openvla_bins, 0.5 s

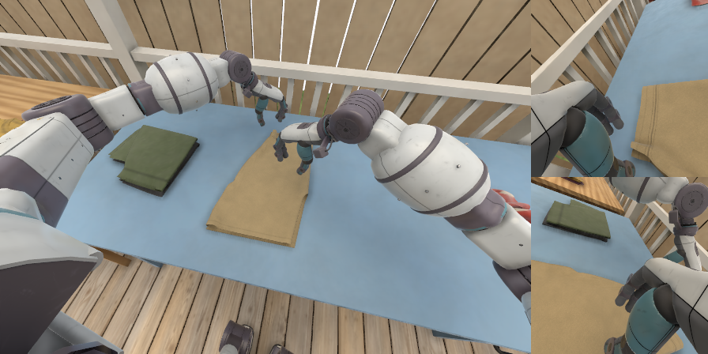R 79 -45 617, -4 60 80, -68 -60 42, 55, tips 21 20 153, 30 96 155, 6 96 155. L 23 -235 814, 2 60 80, -91 34 -23, 55, tips 22 -20 153, 30 -95 154, 6 -96 154. Base. Head 22 55. Camera 1420, 0 -57 -82

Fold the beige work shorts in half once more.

170 77 175 122 154 165 118 128 128 128 128 128 128 128 128 128 135 132 130 123 102 96 117 128 128 128 128 128 128 128 128 128 128 128 128 128 128
